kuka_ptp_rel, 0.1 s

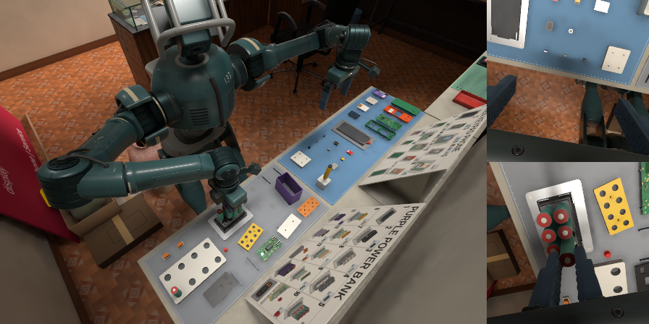R joints 120 43 -113 119 -71 79 -21, 383 -159 121, -1 0 -100, 100 0 -1, 16. L joints 110 73 -79 114 -71 114 -133, 353 335 234, 0 0 -100, 0 -100 0, 110. Torso joints 397. Base. Camera 669 -351 778, -46 40 -79, 66 75 0

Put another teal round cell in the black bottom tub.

R: PTP_REL {A1 -0.12, A2 0.01, A3 -0.08, A4 0.01, A5 -0.13, A6 -0.11, A7 0.00}
R: GRIP(8.3)
L: PTP_REL {A1 -0.01, A2 -0.07, A3 -0.01, A4 -0.04, A5 -0.01, A6 0.00, A7 0.02}
